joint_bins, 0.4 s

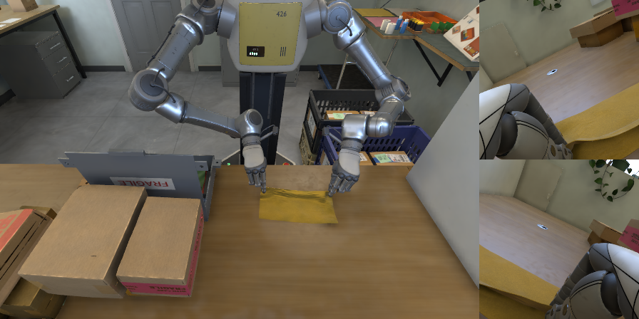R joints 66 36 -111 116 -7 -81 134, 563 -15 37, 33 20 -92, 94 -5 33, 0, tips 17 43 136, 18 57 136, 7 49 68, -11 47 60. L joints 13 48 -23 113 -150 50 -140, 576 211 40, 24 -24 -94, -96 9 -26, 0, tips 18 -45 135, 18 -56 136, 7 -48 68, -11 -46 60. Torso joints 697. Base. Camera 1099 -71 682, -72 -3 -69, -3 100 -1

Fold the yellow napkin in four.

125 126 127 126 123 125 129 0 128 128 128 128 128 128 128 128 128 128 128 128 125 128 128 129 125 125 129 0 128 128 128 128 128 128 128 128 128 128 128 128 128 128 128 128
